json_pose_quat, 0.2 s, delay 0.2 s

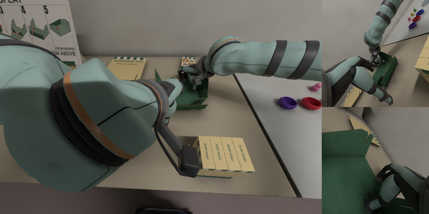R 658 -72 1, 3 6 -100, 86 51 6, 30, tips 13 10 90, 13 68 91, 6 37 63. L 465 -11 106, 25 -10 -96, -89 38 -27, 81, tips 13 9 104, 17 -87 105, 4 -81 106. Base. Head 3 29. Camera 294 4 327, 61 4 -79, 4 -100 -2
{"right": {"position": [0.658, -0.072, 0.001], "rotation": [0.000, -0.493, -0.869, -0.035], "gripper": 0.030, "thumb": [0.013, 0.010, 0.090], "index": [0.013, 0.068, 0.091], "middle": [0.006, 0.037, 0.063]}, "left": {"position": [0.465, -0.011, 0.106], "rotation": [0.077, -0.547, 0.826, -0.114], "gripper": 0.081, "thumb": [0.013, 0.009, 0.104], "index": [0.017, -0.087, 0.105], "middle": [0.004, -0.081, 0.106]}, "base": [0.000, 0.000, 0.000], "head": [0.049, 0.498]}

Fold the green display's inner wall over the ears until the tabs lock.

{"right": {"position": [0.657, -0.072, -0.009], "rotation": [0.000, -0.494, -0.868, -0.039], "gripper": 0.033, "thumb": [0.017, 0.005, 0.090], "index": [0.013, 0.069, 0.091]}, "left": {"position": [0.466, -0.011, 0.102], "rotation": [0.076, -0.547, 0.826, -0.114], "gripper": 0.072, "thumb": [0.013, 0.001, 0.104], "index": [0.018, -0.079, 0.105], "middle": [0.003, -0.077, 0.105]}}
